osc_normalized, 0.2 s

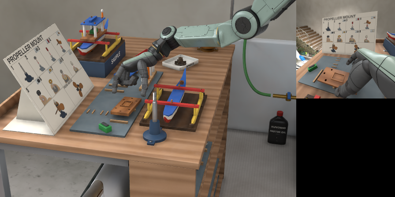R 735 43 69, -11 63 -77, 99 16 -1, 63, tips 20 1 149, 20 112 150, 8 53 90, -13 48 80. Base. Camera -32 1499 804, 39 -82 -42, -91 -42 -1

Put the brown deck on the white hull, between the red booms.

[0.003, 0.036, -0.030, 0.009, -0.001, 0.022, -0.08, 0.000, 0.000, 0.000, 0.000, 0.000, 0.000, 0.000, 0.000, 0.000, 0.000, 0.000, 0.000, 0.000, 0.000, 0.000]
